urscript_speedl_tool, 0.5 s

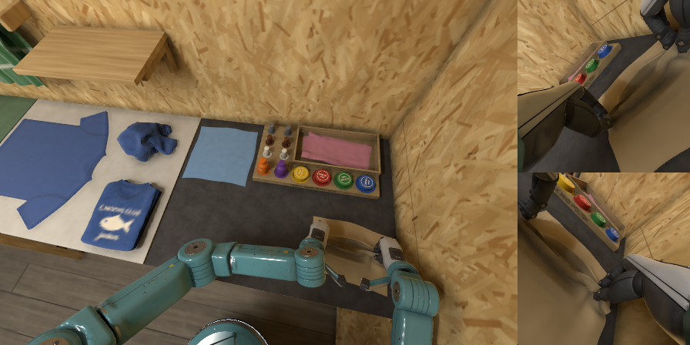R 315 763 118, 6 100 3, 26 -4 96, 0, tips 16 41 126, 22 53 126, 5 48 126. L 135 764 167, 1 100 4, -36 5 -93, 0, tips 15 -41 123, 17 -55 125, 5 -52 124. Base. Camera 781, -5 88 48, 100 6 0

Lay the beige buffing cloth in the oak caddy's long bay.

speedl(in_tool([-0.001, 0.000, -0.019, -0.02, 0.00, 0.00]), a=5) # right
rq_move(255) # right
set_thumb([0.000, 0.000, 0.000]) # right
set_index([0.000, 0.000, 0.000]) # right
set_middle([0.000, 0.000, 0.000]) # right
speedl(in_tool([0.000, -0.001, -0.020, 0.03, 0.00, 0.00]), a=5) # left
rq_move(255) # left
set_thumb([0.000, 0.000, 0.000]) # left
set_index([0.000, 0.000, 0.000]) # left
set_middle([0.000, 0.000, 0.000]) # left
set_base([0.000, 0.000, 0.000])
